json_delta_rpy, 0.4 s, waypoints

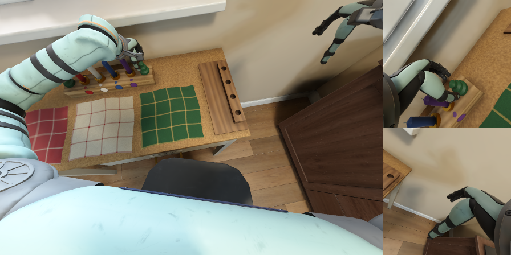R 519 -280 984, 0 0 -100, 100 0 0, 81, tips 13 -10 103, 18 89 104, 3 90 105. L 530 261 861, 4 -1 -100, -99 -11 -4, 44, tips 12 -11 105, 18 -67 105, 4 -68 105. Base. Head 7 59. Camera 167 9 1259, 31 6 -95, 12 -99 -3

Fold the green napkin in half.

{"right": {"position": {"x": -0.2, "y": 0.0, "z": 0.1}}, "left": {"position": {"x": -25.2, "y": -17.7, "z": 35.5}, "rotation": {"roll": 0.8, "pitch": 2.0, "yaw": -4.3}, "grip": 0.55, "thumb": {"thumb_x": 0.2, "thumb_y": 0.5, "thumb_z": -0.1}, "index": {"index_x": 0.0, "index_y": -0.7, "index_z": 0.0}, "middle": {"middle_x": 0.0, "middle_y": -0.1, "middle_z": 0.0}}}
